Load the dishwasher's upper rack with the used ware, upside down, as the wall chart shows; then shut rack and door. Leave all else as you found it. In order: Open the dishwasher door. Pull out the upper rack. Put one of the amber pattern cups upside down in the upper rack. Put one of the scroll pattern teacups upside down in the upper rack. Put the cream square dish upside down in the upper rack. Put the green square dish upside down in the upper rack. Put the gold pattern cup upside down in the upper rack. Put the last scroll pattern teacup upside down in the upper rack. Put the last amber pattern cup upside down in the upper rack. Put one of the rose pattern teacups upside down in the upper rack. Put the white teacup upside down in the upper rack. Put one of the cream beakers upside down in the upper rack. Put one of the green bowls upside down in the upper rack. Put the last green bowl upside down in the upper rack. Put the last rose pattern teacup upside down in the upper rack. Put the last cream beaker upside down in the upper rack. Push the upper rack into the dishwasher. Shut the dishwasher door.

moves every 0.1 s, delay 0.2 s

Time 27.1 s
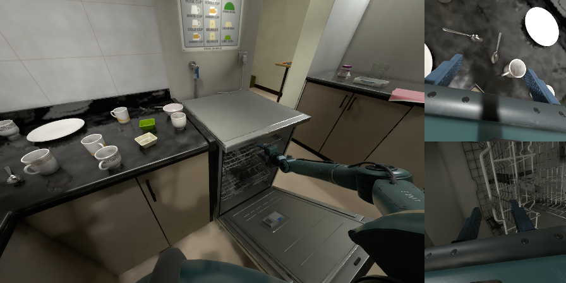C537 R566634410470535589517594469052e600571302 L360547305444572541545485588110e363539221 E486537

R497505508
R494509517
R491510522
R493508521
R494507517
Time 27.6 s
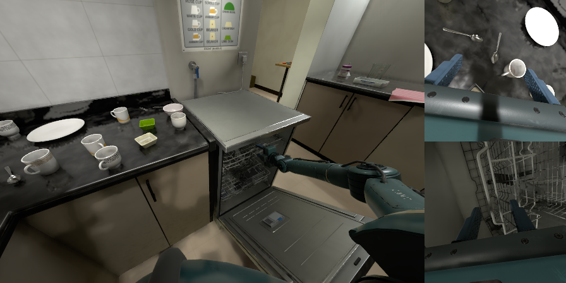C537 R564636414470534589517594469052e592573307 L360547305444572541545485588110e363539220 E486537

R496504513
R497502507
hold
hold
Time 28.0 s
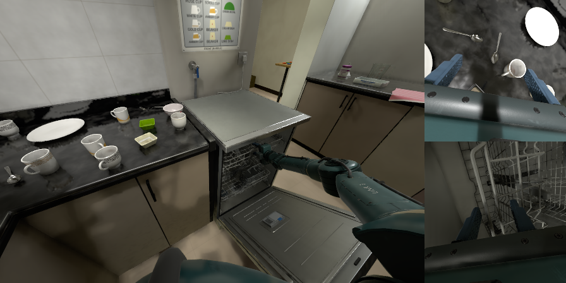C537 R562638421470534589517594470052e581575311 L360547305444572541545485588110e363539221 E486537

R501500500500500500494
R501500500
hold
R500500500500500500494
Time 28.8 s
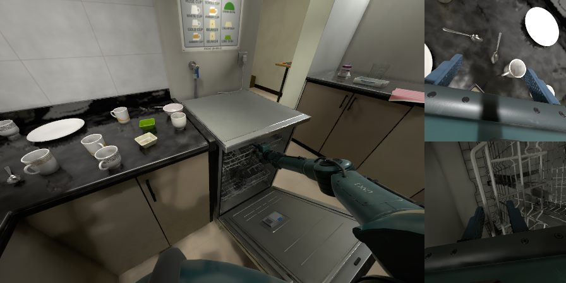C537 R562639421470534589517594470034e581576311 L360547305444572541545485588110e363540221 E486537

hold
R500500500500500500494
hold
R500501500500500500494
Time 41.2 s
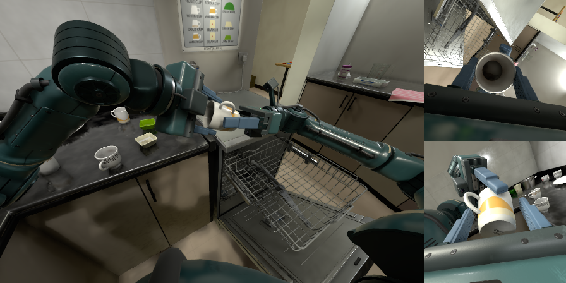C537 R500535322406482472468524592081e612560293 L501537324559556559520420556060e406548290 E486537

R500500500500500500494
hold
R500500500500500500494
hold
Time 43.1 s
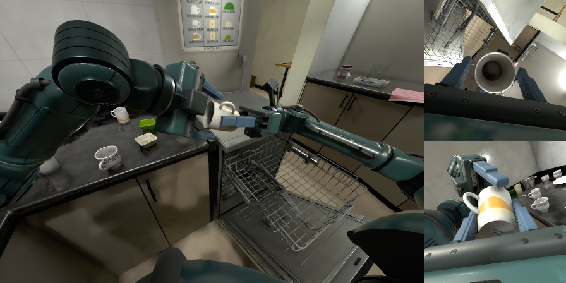C537 R500536322406482472468524592057e612560293 L501537324559556558520420556080e406548290 E486537

R529512506501500497500
R538516506502499492500
R541518505503499487500 L496499505
R539518503504499483500 L489496515e492498496
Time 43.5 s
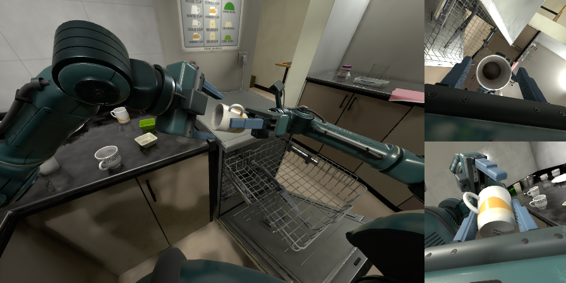C537 R509539323405486472469524592057e617556287 L501537324559556558520420556080e406548290 E486537

R536519501504499482500 L478495522500502502507
R534521500504499481500 L467496524501505505500
R533524499504499481500 L464499521502509508500
R532525498504499481500 L466502515502513510500
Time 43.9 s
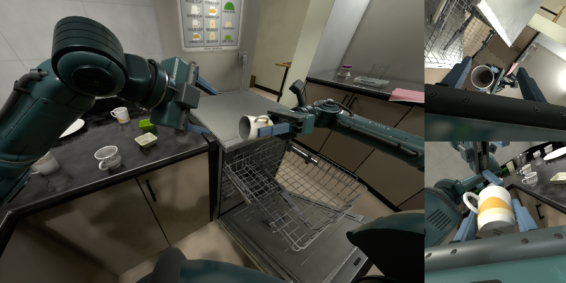C537 R525547325405510471475526593057e623548279 L494535331559557557523420555087e400548287 E486537

R532527497505499482500 L468503510502514512500
R531528497505499482500 L469504507503514513500
R529530497504500481500 L468505505503514513500
R528531497504500481500 L468507504503514513500
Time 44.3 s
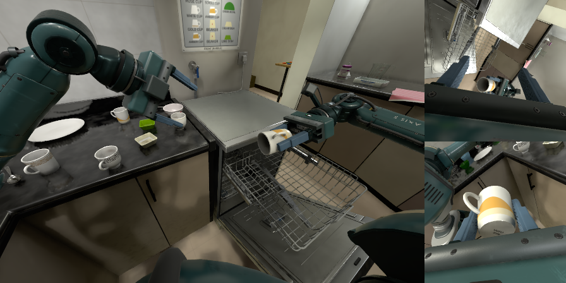C537 R539558324412537472481526595057e626543273 L480536337559564548545424547087e394547283 E486537

R527532496504499482500 L467507503503514513500
R526533496504499482500 L467507501503515513500
R525534496504499481500 L467508501503515513500
R524534497504499481500 L467509500502514513500
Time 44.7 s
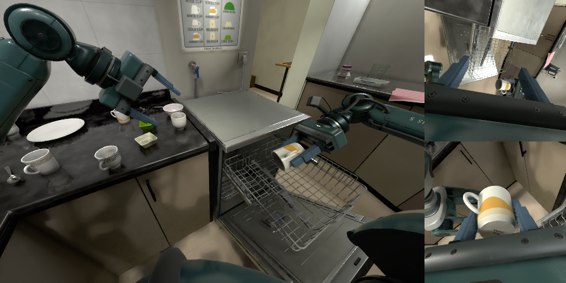C537 R551572322425561475488525596057e627540269 L466539339555573540567433532087e390546279 E486537

R523535497505499481500 L468509500502514513500
R522535496505499482500 L468509499503514513500
R522535497504500482500 L467510499503514513500
R521536497504500481500 L467511498503514513500
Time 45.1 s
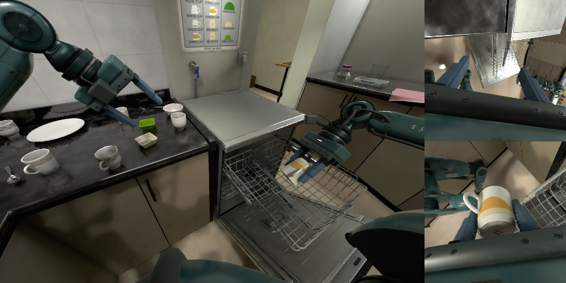C537 R561587321445581479493521598057e628538266 L452542339548582531583446513087e387545277 E486537

R520536497504499481500 L467512498502514513500
R519535497504499482500 L467512498502514513500
R518536497505500482500 L467512498503514513500
R518536497505500481500 L469513497503514513500e491495490
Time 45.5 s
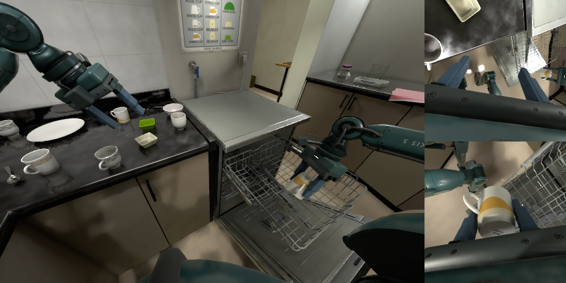C537 R570603320469594483497517599057e627538267 L438547338538589526592463493087e384544274 E486537

R517536497504499481500 L469515497502514513500e488491486
R516538498504499482500 L469516497502514513500e488493486
R516543498504499485500 L469518497503514512500
R514548497503500490500 L471520498503514512500
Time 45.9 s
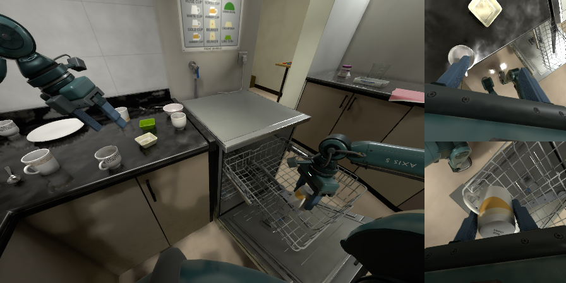C537 R577618319495599490501511599057e627543270 L424553337526594523594481472087e379541268 E486537

R511550497501500495500 L476523499502512511500
R508548498500500498500 L483525500501508508500
R505542498 L490520500501504504500
R503531499 L496510500
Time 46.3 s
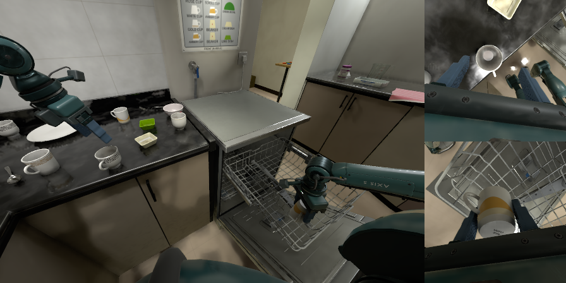C537 R582639318508599492502508600057e625552274 L413562337514596523589498455087e376544264 E486537

R501519499
R500508500
hold
L500500500
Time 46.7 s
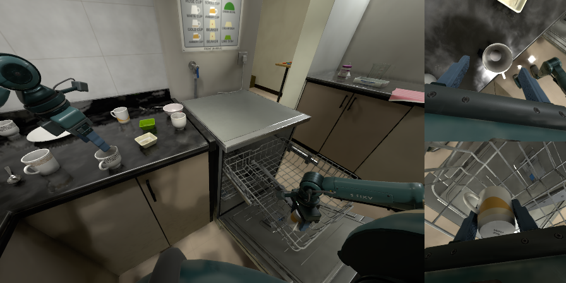C537 R583651317508599492502508600057e623556275 L411566337512597523588500453087e376546263 E486537

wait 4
R500499500
hold
hold
hold
R500510499e498502504 L503512501
R500519498 L505523503
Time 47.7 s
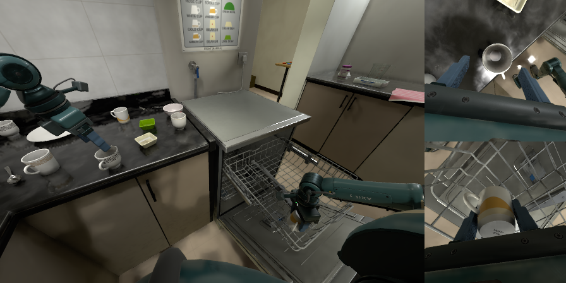C537 R583651317508599492502508600057e623556275 L411566337512597523588500453087e376546263 E486537

R500522498 L505529504
R500519497 L505526505
R501515498 L503521505
R500511499 L502515503
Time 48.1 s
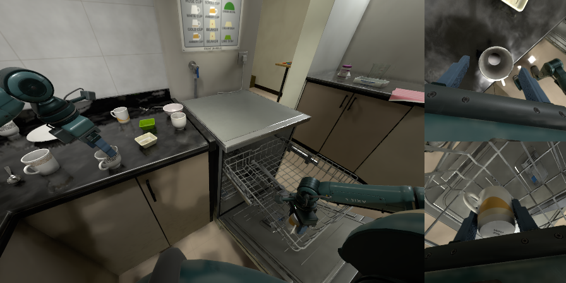C537 R583658316508599492502508600057e622560277 L413575338512597523588500453087e376550263 E486537

L501508502
R500501499 L500503500
hold
R500500500500500500514 L500500500500500500494
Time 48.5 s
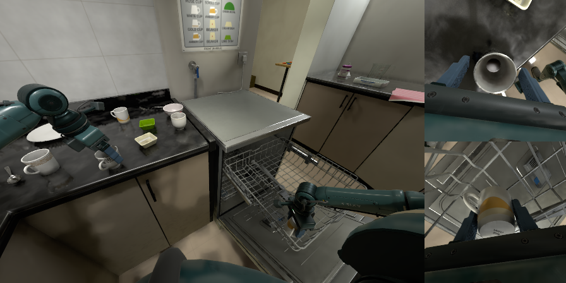C537 R583662316508599492502507600057e621561277 L414581339512597523588500453087e376552263 E486537

hold
hold
hold
hold
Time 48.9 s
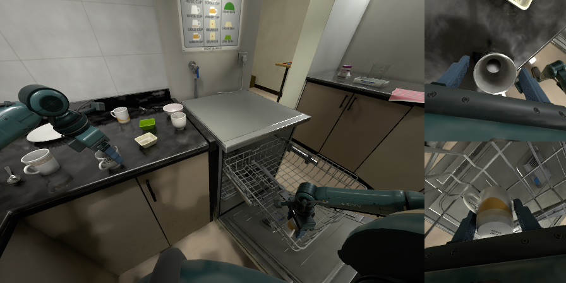C537 R583662316508599492502507600071e621561277 L414581339512597523588500453087e376552263 E486537

hold
L500500500500500500494
hold
L500500500500500500494
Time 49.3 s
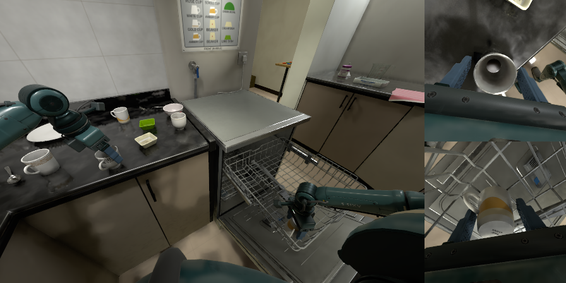C537 R583662316508599492502507600071e621562277 L414581339512597523588500453077e376552263 E486537

hold
L500500500500500500494
hold
L500500500500500500494
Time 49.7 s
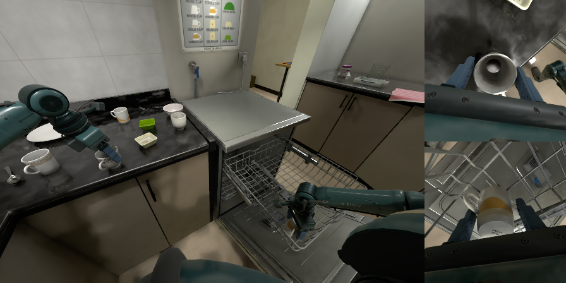C537 R583662316508599492502507600071e621562278 L414581339512597523588500453066e376552263 E486537

hold
R500498500 L500498500
R499490501 L500492500
R498479502 L500483500500500500494e500490502
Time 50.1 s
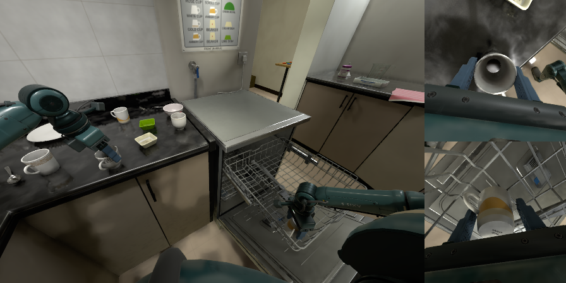C537 R583662316508599492502507600071e621561277 L414581339512597523588500453063e376552263 E486537

R497466503 L500474500499499498500e501487504
R497456503 L501468500498497495500e502487505
R495449502500500501500 L502469499496495491500e503489506
R494447502499500504500 L503474499495493489500
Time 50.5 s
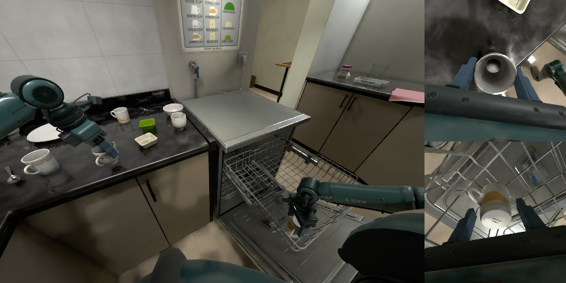C537 R583651317508599493502507600071e624555275 L414573339514596522589498454063e377547265 E486537

R490451502498501510500 L505478498495492487500
R487456503497502516515 L508480497495491487500
R485460503497502519500 L512481495495491487500
R484463503497502519500 L515483493495492487500
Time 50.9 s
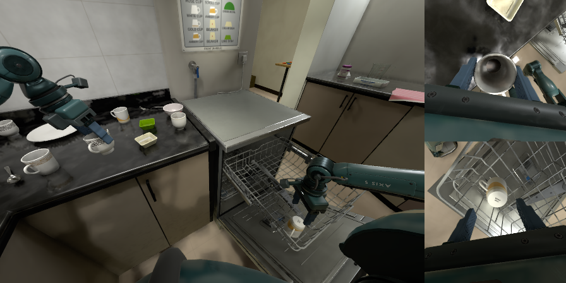C537 R579629317499600491502509600071e627543270 L416562339529594518591479464063e378545266 E486537

R482465503496502519500 L517486492495492487500
R481465503496502519500 L518488492494492487500
R480465503497502519500 L519489491494492487500
R479465503497502519500 L520489491495492487500
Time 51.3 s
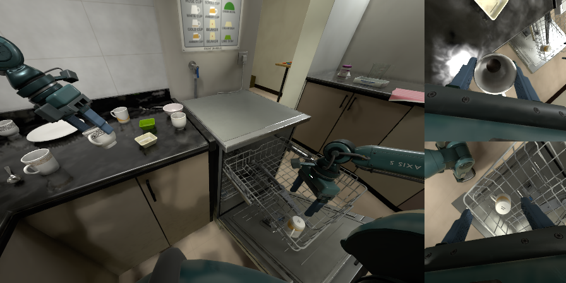C537 R572613319471595487501514599086e628538266 L422555336544589515589460478063e378545266 E486537

R477465503496502519500 L520491491495491486500
R476466503496502520500 L520491492495491486500
R474467504497502520500 L520492492494492487500
R474467504497502519500 L520492492495492487500
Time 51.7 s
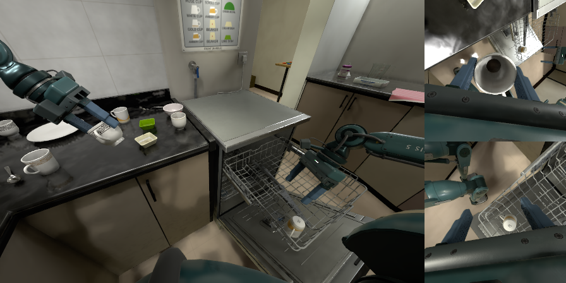C537 R563598320446582484499519598086e628536264 L431551332559580515581442493063e377548264 E486537

R473468503496502519500 L521493492495492487500
R472469502497502519500 L520493492495492486500e495507490
R471470502497502519500 L521494492494492486500
R470471502497502519500 L520494492494492487500
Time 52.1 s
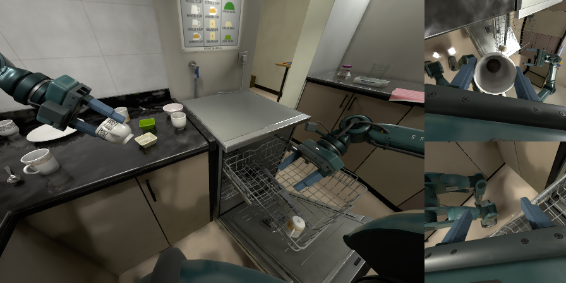C537 R552584321425563482496523597086e628537265 L439547328571568517568427507063e375552261 E486537

R469471503496502519500 L520494493495492487500
R469472502496502519500 L520494493495492487500
R468474502497502519500 L521495493495491487500
R468476501497502519500 L520495494495491487500
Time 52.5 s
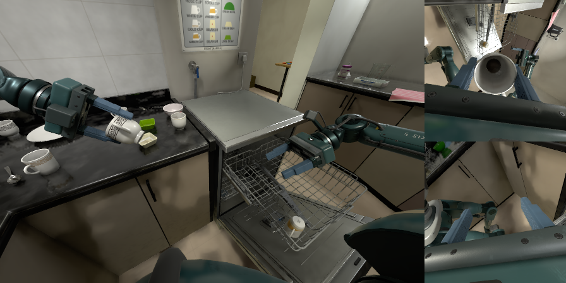C537 R539572322410539482492526596086e627541269 L448545325581555521551417521063e374556257 E486537

R467477501497502520500 L520495494495492486500
R467477500497502519500 L520495494495492486500
R467479500497502519500 L520496495495492487500
R466480499497502519500 L520496496495492487500
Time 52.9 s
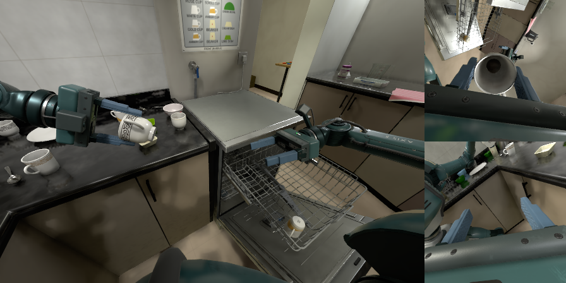C537 R525561323402511483486527595086e625546274 L457543322587540528530411533063e372560253 E486537

R466483500497502519500 L521496496495492487500
R466484499497502519500e486523521 L521497496495491487500
R464485498497502519500e482529522 L521497498495492487500
R462485497497502517500 L521497499495493488500
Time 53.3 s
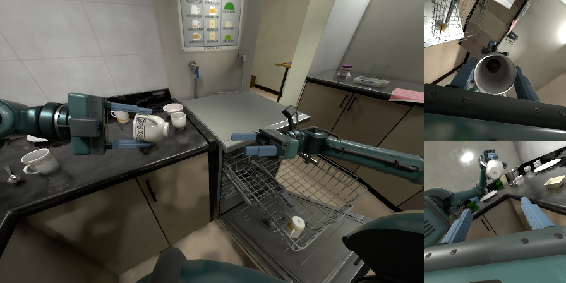C537 R511553323403483485481527594086e620556283 L466541320590525536508410542063e372562250 E486537

R464489497497502512500 L521499501496494491500e502498506
R470493498499501507500 L520500502498496494500e503496509
R483497499 L513500502
hold
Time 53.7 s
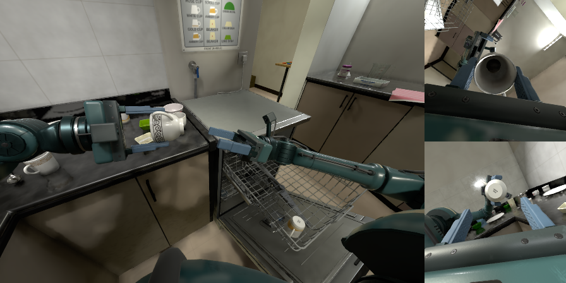C537 R495547321408462489478526594086e610569291 L475541320589514544490413548063e373562252 E486537

hold
hold
R500500500
hold
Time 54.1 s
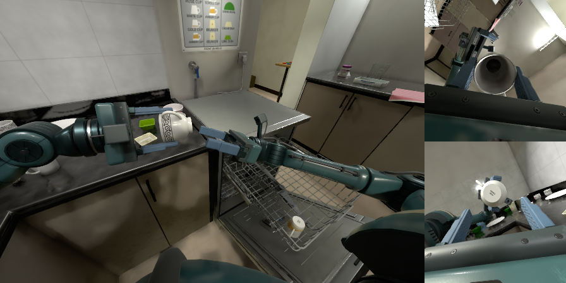C537 R493547321409461489477526594086e610569292 L477541320589513544489413548063e373562253 E486537

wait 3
R491497498
R482492495500501500500
R474489494501501500500
R470487495
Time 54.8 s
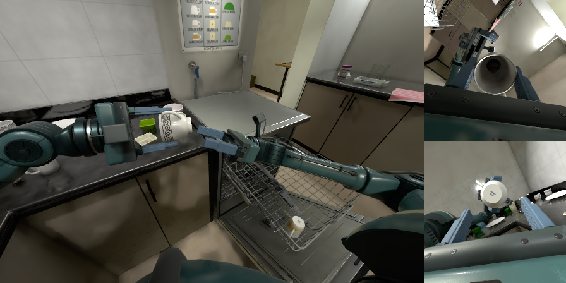C537 R489545320409461489478526594086e607571294 L477541320589513544489413548063e373562253 E486537

R471488496501501500500
R476489496
R482492497
R487494499
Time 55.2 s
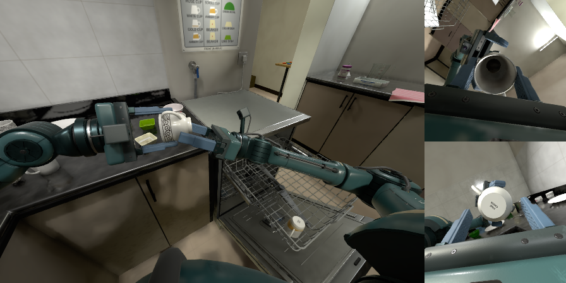C537 R477540318409461489479524595086e598574301 L477541320589513544489413548063e373562253 E486537

R493497500
hold
hold
R500500500500500500494
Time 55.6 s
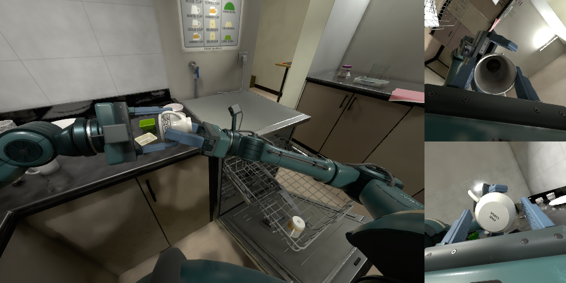C537 R473539318408461489479524595086e595574303 L477541320589513544489413548063e373562253 E486537

hold
R500500500500500500494
hold
R500500500500500500494
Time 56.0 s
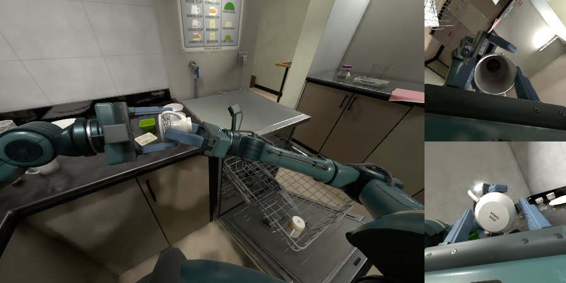C537 R473539318408461489479524595075e595574303 L477541320589513544489413548063e373562253 E486537

hold
R500500499500500500494
hold
R500500500500500500494
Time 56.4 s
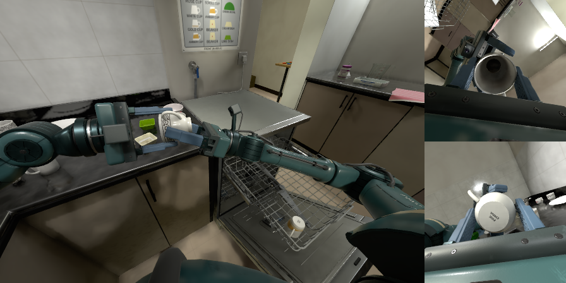C537 R473539318408461490479524595063e595574303 L477541320589513544489413548063e373562253 E486537

R500500500
R500500500500499500494
hold
hold
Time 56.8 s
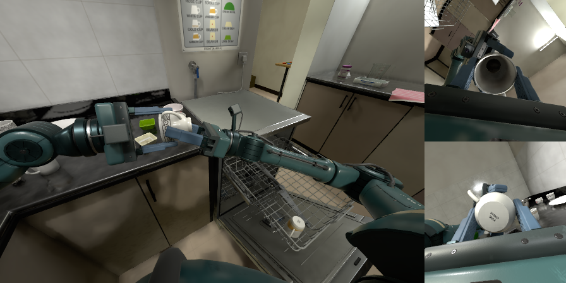C537 R473539318408461489479524595062e595574303 L477541320589513544489413548063e373562253 E486537

R500500499500500500500 L500500500500500500520
hold
hold
hold
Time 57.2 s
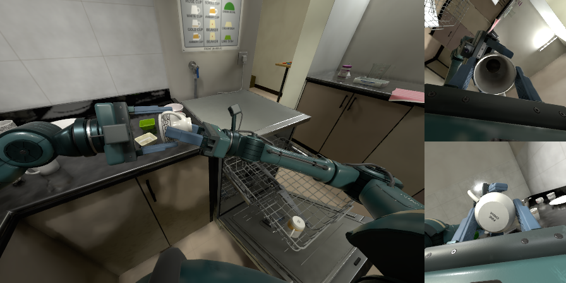C537 R473539318408461489479524595062e595574303 L477541321589513545488413548075e373562253 E486537

hold
hold
B503501500
B513504500
R500500501 B527509500
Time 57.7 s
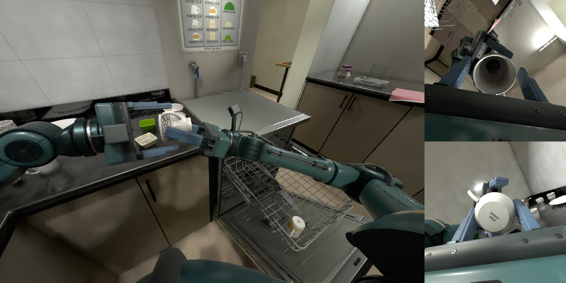C536 R473539318408461489479524595062e595574303 L477541321589513545489413548083e373562253 E486537

B541513500
B551515501
B556516501
B558517501
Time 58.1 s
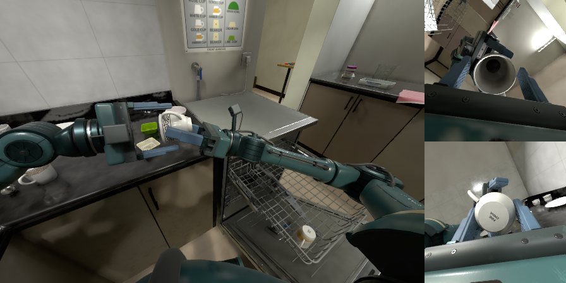C536 R474539318408461489479524595062e595574304 L477541321589513545488413548083e373562253 E486537

B554516500
B547514500
B536511500
B522507501
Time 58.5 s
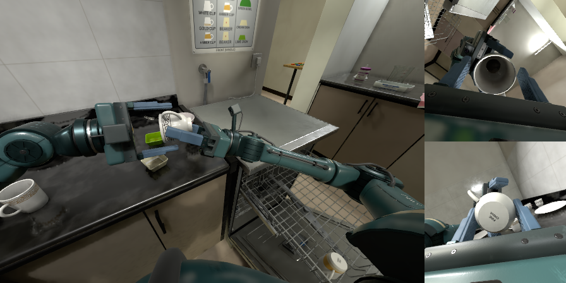C537 R474539318408461489479524595062e596574303 L477541320589513544488413548083e374562253 E486537

hold
L501499498500500500500
hold
hold
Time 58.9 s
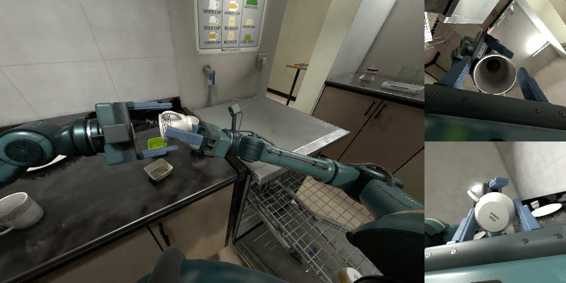C537 R474539318409461489479524595062e595574303 L477541320589513544488413548083e373562253 E486537

hold
hold
R513500503 L491498495
R527500505500500499500 L481497490500500501500
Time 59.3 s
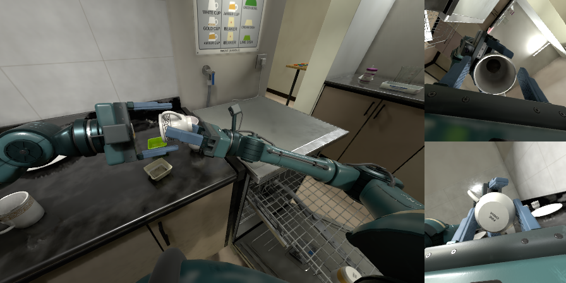C537 R474539318408461489479524595062e595574303 L477541320589513544488413548083e373562253 E486537

R541502503500501497500 L476494487499500505500
R550504501500502494500 L477491488497500509508
R554508498500503489500 L482489492496500513500
R555512497500503485500 L487489496495500516500
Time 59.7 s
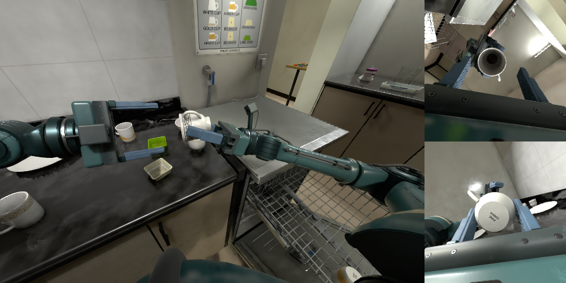C537 R489540319407466491482525595062e610566294 L468539316587520544494414550087e369558245 E486537

R554515496499503483500 L489491502495500517500
R554517496499504483500 L490495506495499517500
R554520497500504483500 L493504509495499517500
R554522498500504483500 L496512511495499517500
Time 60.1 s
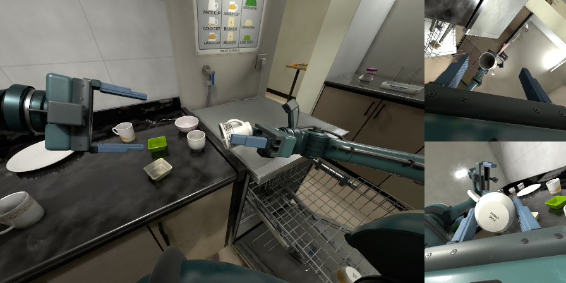C537 R515547318400491498495529595062e626544273 L462535317578546543516419557091e370549251 E486537

R554524500499504482500 L499517511495499517500
R553526501499504482500 L500518510496500517500
R553529503499504482500 L500518508496500517500
R552531505500504483500 L499519508495499517500
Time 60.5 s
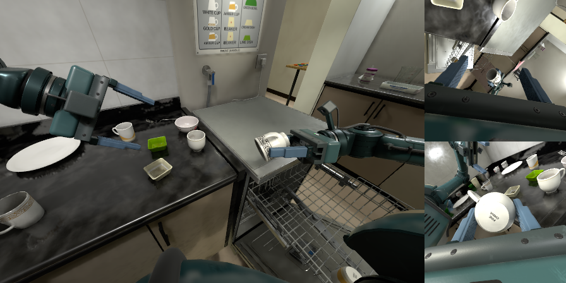C537 R535556318401513503507530595062e628527255 L462541321566564540533428561091e374544260 E486537

R551533506500504483500e497484485 L499519507495499517500
R550535507499505482500 L499519506495499517500
R549537510499505482500 L498519506495499517500
R547539512499504482500 L498519505495500517500
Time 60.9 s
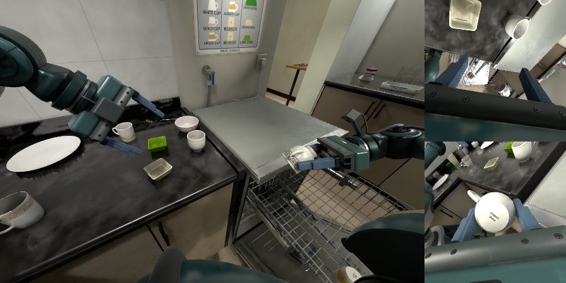C537 R557570320408537510521527594062e627519248 L461549324547581535548443567091e379538268 E486537

R544540514499504483500 L498518505495500517500
R542541515500505483500 L498518504496500517500
R540543517500505482500 L497518504496499517500e517487515
R538544519500504482500 L497518503495499517500
